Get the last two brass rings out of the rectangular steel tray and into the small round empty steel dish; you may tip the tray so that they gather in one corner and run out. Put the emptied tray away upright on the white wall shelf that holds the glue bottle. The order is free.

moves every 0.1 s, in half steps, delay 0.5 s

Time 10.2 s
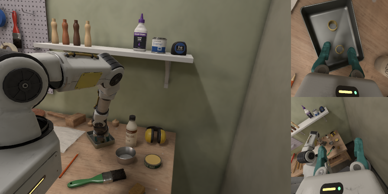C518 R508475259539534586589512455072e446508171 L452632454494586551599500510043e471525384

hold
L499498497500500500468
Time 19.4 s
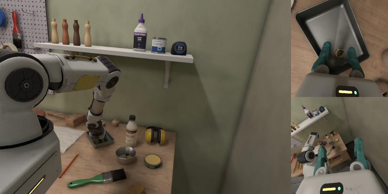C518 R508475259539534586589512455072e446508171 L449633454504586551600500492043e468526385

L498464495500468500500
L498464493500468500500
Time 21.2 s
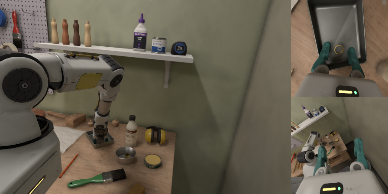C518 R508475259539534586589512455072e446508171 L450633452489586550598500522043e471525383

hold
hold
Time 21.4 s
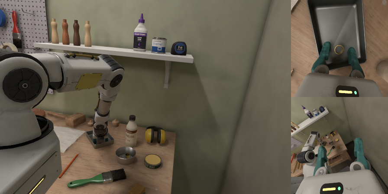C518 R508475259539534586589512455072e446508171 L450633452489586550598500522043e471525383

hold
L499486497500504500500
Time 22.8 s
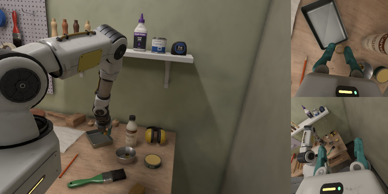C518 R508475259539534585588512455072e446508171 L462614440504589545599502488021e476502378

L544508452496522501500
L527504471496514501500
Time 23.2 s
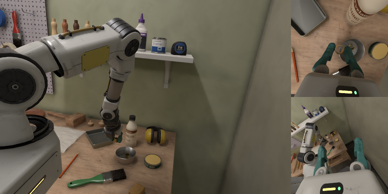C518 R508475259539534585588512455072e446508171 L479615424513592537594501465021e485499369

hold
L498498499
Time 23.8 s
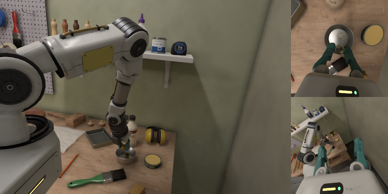C518 R508475259539534586589512455072e446508171 L485616418516593533589500455021e488499366

L500532506
L500544506
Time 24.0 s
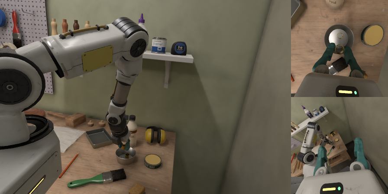C518 R508475259539534586588512455072e446508171 L485616417516593533589500455021e488499366

L500546506e502546513
L499542504
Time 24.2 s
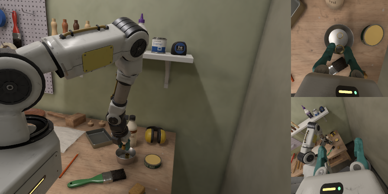C518 R508475259539534586588512455072e446508171 L485617418516593533589500455021e488499366

L499538502
L498534499
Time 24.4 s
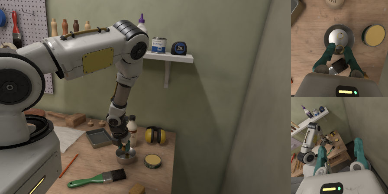C518 R508475259539534586589512455072e446508171 L485620418516593533589500455021e488502366

L498522499
L496510499
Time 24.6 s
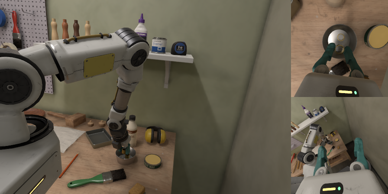C518 R508475259539534586588512455072e446508171 L486626419516593533589500455021e489507368

hold
hold
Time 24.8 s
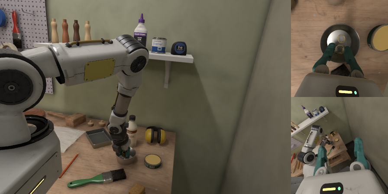C518 R508475259539534586588512455072e446508171 L486629419516593533589500455021e489511369

hold
L498498499500500500510
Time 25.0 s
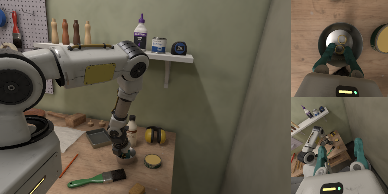C518 R508475259539534586588512455072e446508171 L486632419516593533589500455021e489514369

hold
hold
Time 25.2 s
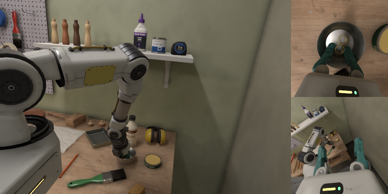C518 R508475259539534586589512455072e446508171 L486632419516593533589500455021e489515369

hold
hold
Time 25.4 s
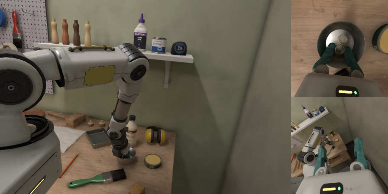C518 R508475259539534586589512455072e446508171 L486632419516593533589500455021e489515369

hold
L498486499501504498500
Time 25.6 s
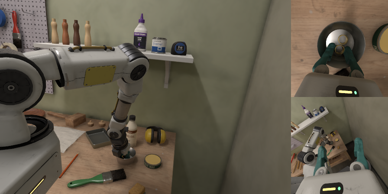C518 R508475259539534586589512455072e446508171 L486632419516593533589500455027e489515369

L498470499503508497500
L496444501506514494500
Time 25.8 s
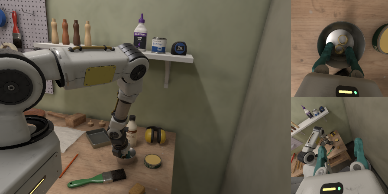C518 R508475259539534586589512455072e446508171 L486632419516593533589500455031e489515369

L489424507509520493504
L468422525509526493500e480450510
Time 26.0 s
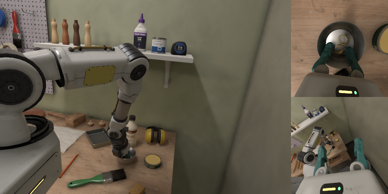C518 R508475259539534586589512455072e446508171 L486632419516593533589500455031e489515369

L444434544510530491500e462464531
L421460562510530491500
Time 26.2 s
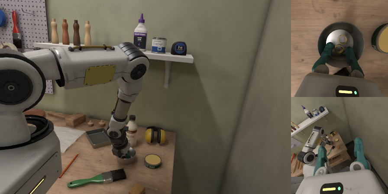C518 R508475259539534586589512455072e446508171 L486630419518593533588500453031e490513368

L412484569510530489500
L410502570510532489500
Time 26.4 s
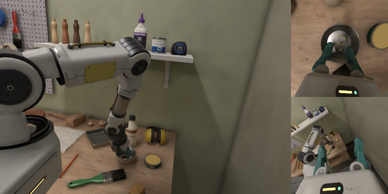C518 R508475259539534586588512455072e446508171 L485623420522591535585499447031e490508366

L414510565512530491500
L428514553509524493500
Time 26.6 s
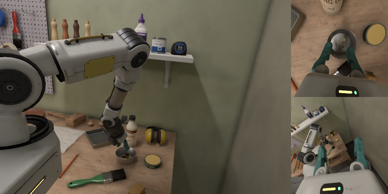C518 R508475259539534586589512455072e446508171 L480616424528589535579499439035e487504369

L449514537506518494500
L469508521506510496500
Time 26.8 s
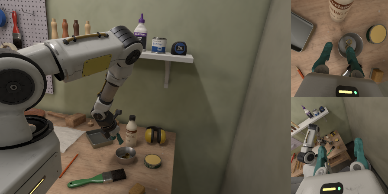C518 R508475259539534586589512455072e446508171 L472614431535587535572499431035e481506375

L485502507
L496498501
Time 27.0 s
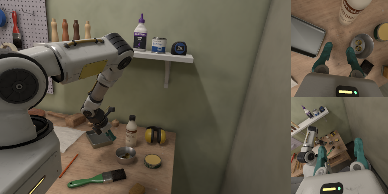C518 R508475259539534586589512455072e446508171 L461615439543584533562499422035e474512381

L500498500500500500500
hold
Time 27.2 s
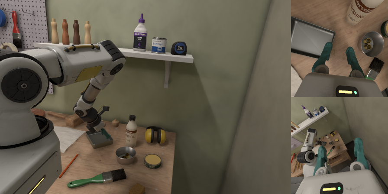C518 R508475259539534586589512455072e446508171 L458617442546583532558499419035e469516384

hold
hold
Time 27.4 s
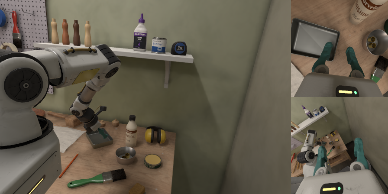C518 R507475259539534586589512455072e446508171 L456617443547582533557500418035e467518385

L498512499
L500528500500502500500
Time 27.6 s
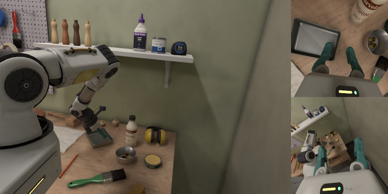C518 R508475259539534586589512455072e446508171 L456617443547582533557500418035e467518385

L499546502500504500500
L499558502500504500500
